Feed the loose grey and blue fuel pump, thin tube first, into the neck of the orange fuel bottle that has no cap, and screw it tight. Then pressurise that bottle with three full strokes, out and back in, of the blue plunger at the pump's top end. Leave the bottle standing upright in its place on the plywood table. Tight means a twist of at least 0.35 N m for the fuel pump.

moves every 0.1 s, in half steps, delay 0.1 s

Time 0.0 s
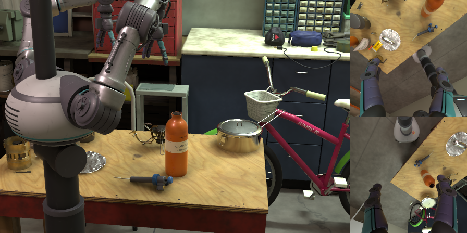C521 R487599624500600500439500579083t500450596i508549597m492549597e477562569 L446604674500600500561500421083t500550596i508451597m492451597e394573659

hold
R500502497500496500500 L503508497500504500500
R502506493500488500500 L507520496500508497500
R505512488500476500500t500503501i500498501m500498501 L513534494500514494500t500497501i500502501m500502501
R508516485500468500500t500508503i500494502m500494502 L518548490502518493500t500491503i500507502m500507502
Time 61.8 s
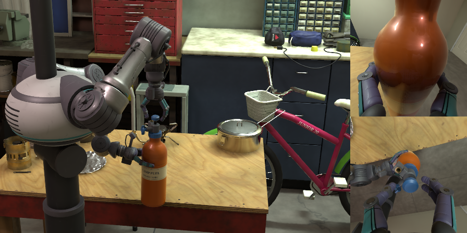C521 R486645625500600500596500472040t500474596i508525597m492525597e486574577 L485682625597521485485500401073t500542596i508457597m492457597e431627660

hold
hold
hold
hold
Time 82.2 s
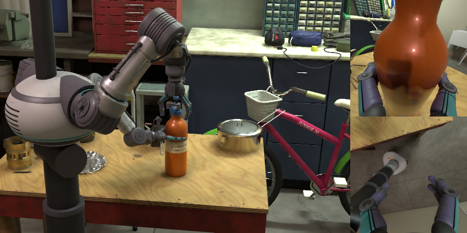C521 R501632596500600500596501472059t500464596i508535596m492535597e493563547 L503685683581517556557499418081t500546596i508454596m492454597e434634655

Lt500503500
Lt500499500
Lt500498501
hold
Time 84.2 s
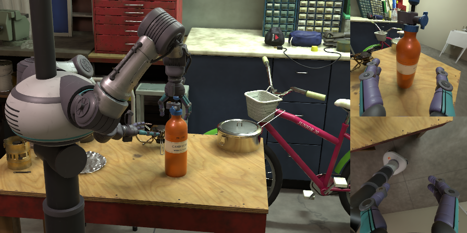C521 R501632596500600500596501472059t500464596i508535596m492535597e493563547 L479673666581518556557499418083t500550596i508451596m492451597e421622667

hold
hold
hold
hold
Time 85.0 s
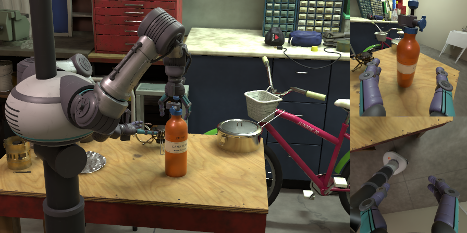C521 R501632596500600500596501472059t500464596i508535596m492535597e493563547 L478672666581518556557499418083t500550596i508451596m492451597e420621668

hold
hold
hold
hold
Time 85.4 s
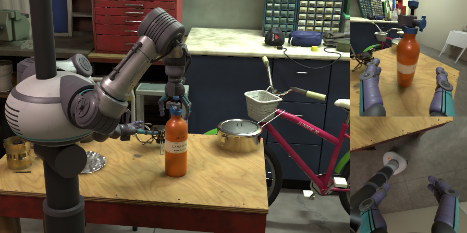C521 R501632596500600500596501472059t500464596i508535596m492535597e493563547 L478672666581518556557499418083t500550596i508451596m492451597e420621668

hold
hold
hold
hold
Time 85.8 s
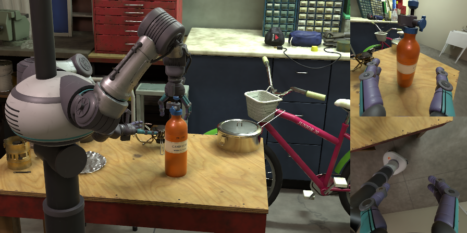C521 R501632596500600500596501472059t500464596i508535596m492535597e493563547 L478672666581518556557499418083t500550596i508451596m492451597e420621668

hold
hold
hold
hold
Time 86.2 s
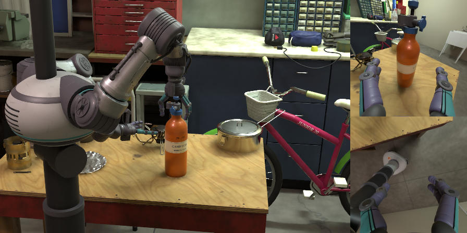C521 R501632596500600500596501472059t500464596i508535596m492535597e493563547 L478672666581518556557499418083t500550596i508451596m492451597e420621668

hold
hold
hold
hold
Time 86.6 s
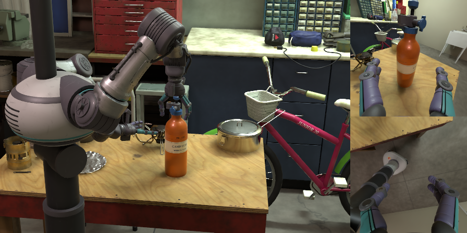C521 R501632596500600500596501472059t500464596i508535596m492535597e493563547 L478672666581518556557499418083t500550596i508451596m492451597e420621668

hold
hold
hold
hold
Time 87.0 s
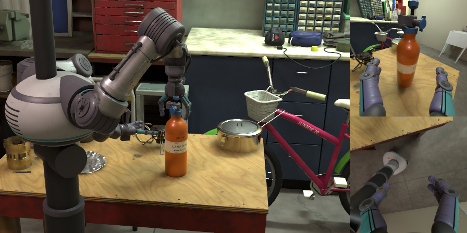C521 R501632596500600500596501472059t500464596i508535596m492535597e493563547 L478672666581518556557499418083t500550596i508451596m492451597e420621668

hold
hold
hold
hold
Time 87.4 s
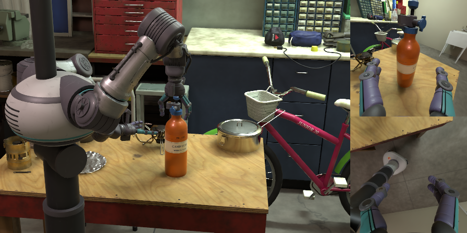C521 R501632596500600500596501472059t500464596i508535596m492535597e493563547 L478672666581518556557499418083t500550596i508451596m492451597e420621668

hold
hold
hold
hold
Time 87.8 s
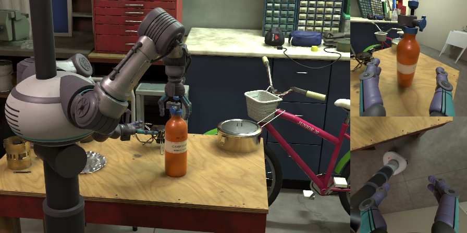C521 R501632596500600500596501472059t500464596i508535596m492535597e493563547 L478672666581518556557499418083t500550596i508451596m492451597e420621668

hold
hold
hold
hold
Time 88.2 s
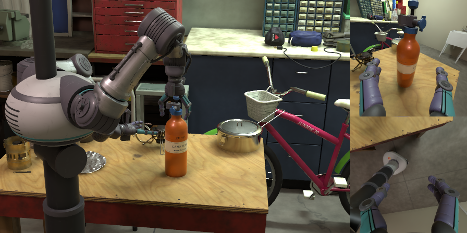C521 R501632596500600500596501472059t500464596i508535596m492535597e493563547 L478672666581518556557499418083t500550596i508451596m492451597e420621668

hold
hold
hold
hold
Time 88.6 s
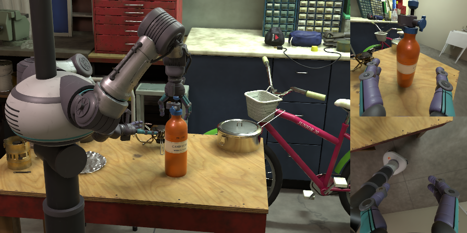C521 R501632596500600500596501472059t500464596i508535596m492535597e493563547 L478672666581518556557499418083t500550596i508451596m492451597e420621668

hold
hold
hold
hold
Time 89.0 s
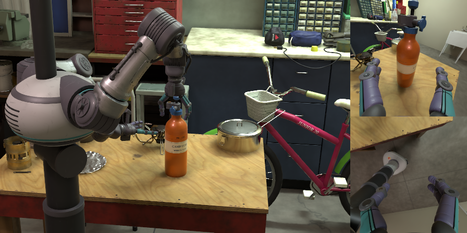C521 R501632596500600500596501472059t500464596i508535596m492535597e493563547 L478672666581518556557499418083t500550596i508451596m492451597e420621668

hold
hold
hold
hold
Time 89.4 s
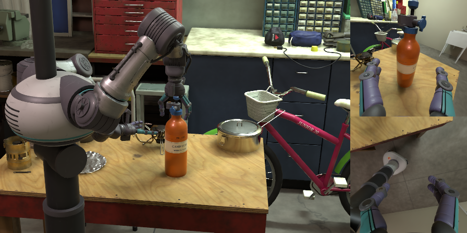C521 R501632596500600500596501472059t500464596i508535596m492535597e493563547 L478672666581518556557499418083t500550596i508451596m492451597e420621668

hold
hold
hold
hold
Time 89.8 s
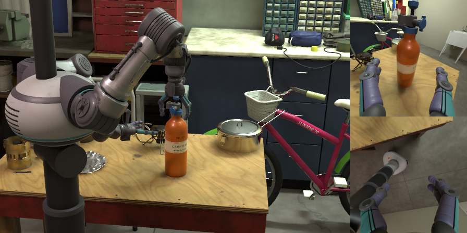C521 R501632596500600500596501472059t500464596i508535596m492535597e493563547 L478672666581518556557499418083t500550596i508451596m492451597e420621668

hold
hold
hold
hold
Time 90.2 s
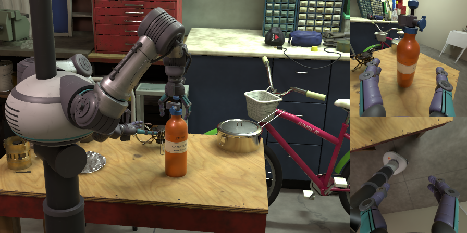C521 R501632596500600500596501472059t500464596i508535596m492535597e493563547 L478672666581518556557499418083t500550596i508451596m492451597e420621668

hold
hold
hold
hold
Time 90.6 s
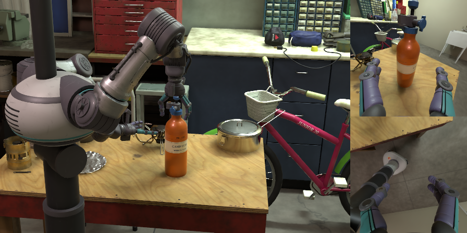C521 R501632596500600500596501472059t500464596i508535596m492535597e493563547 L478672666581518556557499418083t500550596i508451596m492451597e420621668

hold
hold
hold
hold
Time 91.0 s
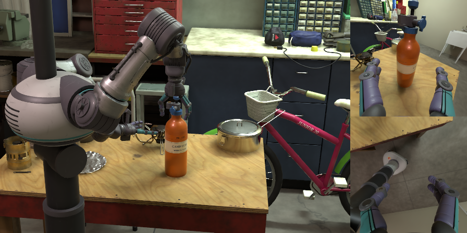C521 R501632596500600500596501472059t500464596i508535596m492535597e493563547 L478672666581518556557499418083t500550596i508451596m492451597e420621668

hold
hold
hold
hold
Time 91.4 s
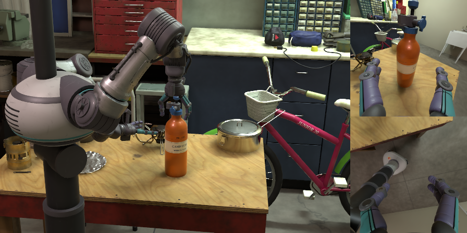C521 R501632596500600500596501472059t500464596i508535596m492535597e493563547 L478672666581518556557499418083t500550596i508451596m492451597e420621668

hold
hold
hold
hold
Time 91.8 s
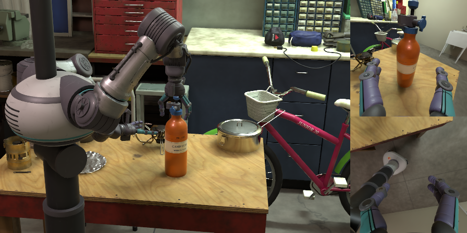C521 R501632596500600500596501472059t500464596i508535596m492535597e493563547 L478672666581518556557499418083t500550596i508451596m492451597e420621668

hold
hold
hold
hold
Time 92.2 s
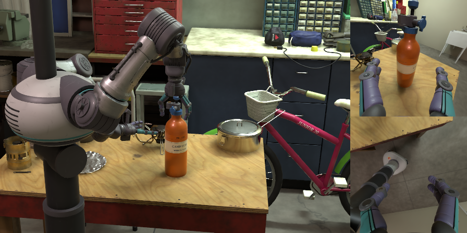C521 R501632596500600500596501472059t500464596i508535596m492535597e493563547 L478672666581518556557499418083t500550596i508451596m492451597e420621668

hold
hold
hold
hold
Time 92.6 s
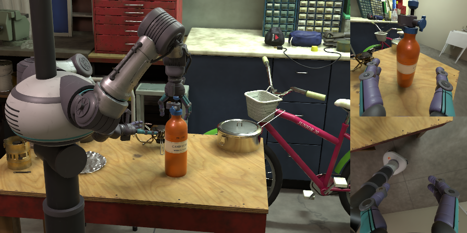C521 R501632596500600500596501472059t500464596i508535596m492535597e493563547 L478672666581518556557499418083t500550596i508451596m492451597e420621668

hold
hold
hold
hold
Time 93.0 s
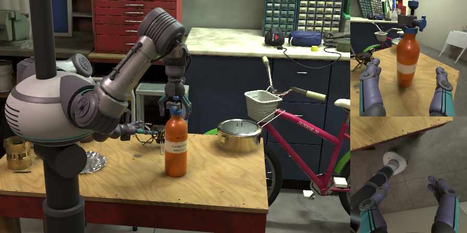C521 R501632596500600500596501472059t500464596i508535596m492535597e493563547 L478672666581518556557499418083t500550596i508451596m492451597e420621668

done
